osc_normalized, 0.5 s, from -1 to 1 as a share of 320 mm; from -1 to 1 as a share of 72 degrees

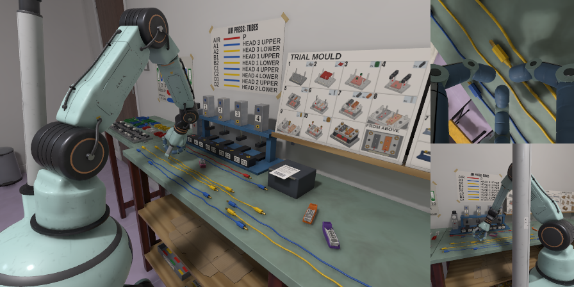R 371 310 35, -12 55 -83, 15 -81 -56, 19, tips 0 -17 133, 15 8 133, -15 9 132. Base. Camera -111 -610 438, 60 73 -34, 77 -64 -2

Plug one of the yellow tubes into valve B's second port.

[0.006, 0.045, -0.047, 0.009, 0.001, -0.143, 0.74, 0.000, 0.000, 0.000, 0.000, 0.000, 0.000, 0.000, 0.000, 0.000, 0.000, 0.000, 0.000]
